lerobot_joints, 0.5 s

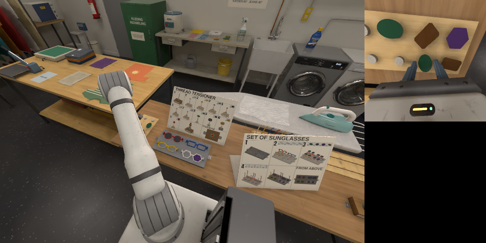R joints 43 56 86 1 39 -51, 508 -416 877, 0 1 -100, -14 99 1, 44. Torso joints 601. Base. Head -69 46. Camera -47 75 1634, 25 -65 -72, -93 -36 0
{"j1.pos": 43.0, "j2.pos": 55.7, "j3.pos": 85.8, "j4.pos": 0.6, "j5.pos": 38.7, "j6.pos": -51.4, "grip.pos": 40, "t1.pos": 601.2, "forward.pos": 0.0, "left.pos": 0.0, "turn_left.pos": 0.0, "pan.pos": -69.0, "tilt.pos": 46.0}

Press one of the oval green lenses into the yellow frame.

{"j1.pos": 43.0, "j2.pos": 55.7, "j3.pos": 85.7, "j4.pos": 0.6, "j5.pos": 38.9, "j6.pos": -51.3, "grip.pos": 1, "t1.pos": 601.2, "forward.pos": 0.0, "left.pos": 0.0, "turn_left.pos": 0.0, "pan.pos": -69.0, "tilt.pos": 46.0}
